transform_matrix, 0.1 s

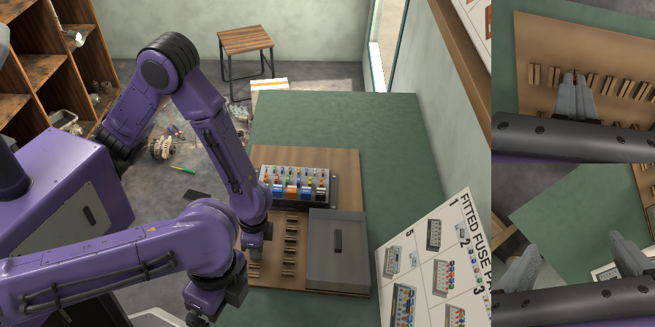R 489 2 293, 0 0 -100, 0 100 0, 94. L 395 270 35, 0 0 -100, -34 94 0, 4. Base. Camera 701 -223 905, -39 61 -69, 88 47 -7
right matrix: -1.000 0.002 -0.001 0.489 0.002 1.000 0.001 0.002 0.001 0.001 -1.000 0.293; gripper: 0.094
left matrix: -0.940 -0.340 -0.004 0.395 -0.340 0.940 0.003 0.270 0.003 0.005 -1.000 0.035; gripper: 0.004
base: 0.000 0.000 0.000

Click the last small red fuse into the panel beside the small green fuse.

right matrix: -1.000 0.002 0.000 0.489 0.002 1.000 0.001 0.002 0.000 0.001 -1.000 0.293
left matrix: -0.934 -0.357 -0.004 0.395 -0.357 0.934 0.003 0.270 0.003 0.005 -1.000 0.053; gripper: 0.000
